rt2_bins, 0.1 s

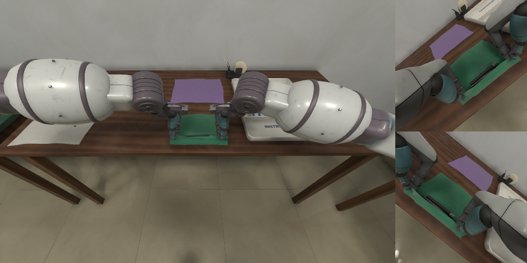R 633 -95 851, -20 1 -98, 97 17 -20, 0, tips 20 49 154, 28 64 155, 6 62 155. L 632 93 853, -20 0 -98, -97 16 19, 0, tips 16 -50 154, 26 -61 154, 5 -65 155. Base. Head 0 49. Camera 232 0 1322, 66 0 -75, 0 -100 0

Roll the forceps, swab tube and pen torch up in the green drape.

0 131 128 127 128 136 128 255 128 128 128 128 128 128 128 128 128 131 128 128 128 136 128 255 128 128 128 128 128 128 128 128 128 128 128 128 128 128
